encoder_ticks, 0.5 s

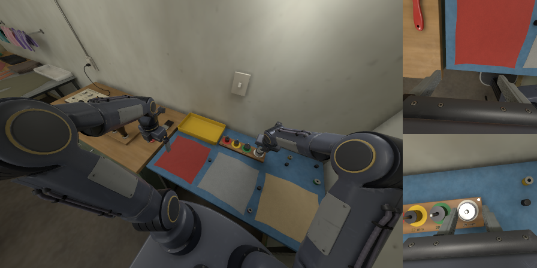R joints -25 48 -10 91 -41 30 50, 588 -67 926, 42 -2 -91, -2 -100 1, 46. L joints 25 -7 -4 117 -21 61 -20, 282 396 1027, 0 0 -100, 0 -100 0, 110. Torso joints 530. Base. Camera 41 38 1541, 58 31 -76, 47 -88 0
1758,2589,1933,3083,1581,2391,2620,46,2328,1973,1998,3382,1814,2742,1818,110,530,0,0,2048

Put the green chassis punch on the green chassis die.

1778,2523,1853,3140,1597,2392,2697,46,2327,1973,1998,3382,1813,2742,1818,110,530,0,0,2048
